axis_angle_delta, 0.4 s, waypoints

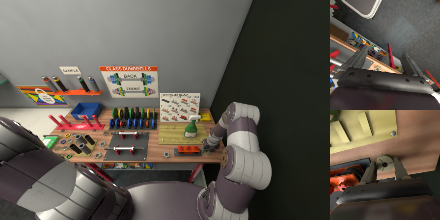R 382 -303 772, 0 0 -100, -5 -100 0, 48. L 166 401 903, 0 0 -100, -42 91 0, 94. Base. Camera 23 0 1535, 71 0 -70, 0 -100 0

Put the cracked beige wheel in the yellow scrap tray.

right position: 1.8 -0.6 4.0; rotation: 0.10 -0.97 -0.20 0.1; gripper: 3.8
left position: 0.0 0.0 0.0
base: 0.0 0.0 0.0
